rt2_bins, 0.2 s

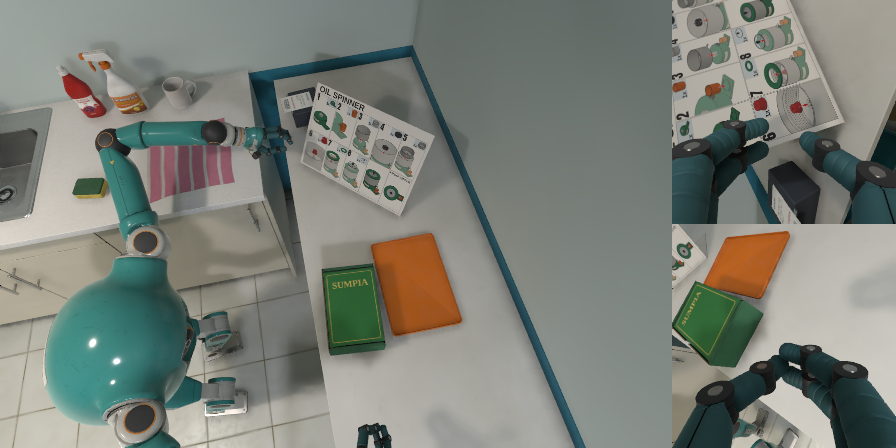R 630 -345 166, 36 59 -73, 44 -79 -42, 0, tips 0 -5 145, 12 4 147, -12 5 146. L 527 531 151, 83 9 -55, -55 -5 -84, 26, tips 0 22 146, 12 -21 146, -12 -21 146. Base. Camera 582 -325 1164, 5 46 -89, 98 -18 -4

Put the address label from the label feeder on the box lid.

0 128 128 128 128 128 128 255 128 128 128 128 128 128 128 128 128 128 128 128 128 128 128 203 128 128 128 128 128 128 128 128 128 128 150 140
